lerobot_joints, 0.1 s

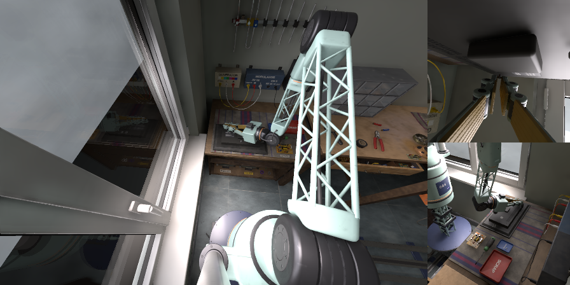R joints 10 70 128 116 75 -17, 707 183 86, 47 80 -37, -86 50 0, 7. Torso joints 211. Camera 50 217 882, 54 5 -84, 9 -100 0
{"j1.pos": 9.6, "j2.pos": 70.0, "j3.pos": 127.6, "j4.pos": 116.0, "j5.pos": 75.2, "j6.pos": -17.1, "grip.pos": 4, "t1.pos": 210.8}

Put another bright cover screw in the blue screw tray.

{"j1.pos": 9.6, "j2.pos": 69.7, "j3.pos": 127.8, "j4.pos": 115.9, "j5.pos": 75.1, "j6.pos": -16.9, "grip.pos": 0, "t1.pos": 210.8}
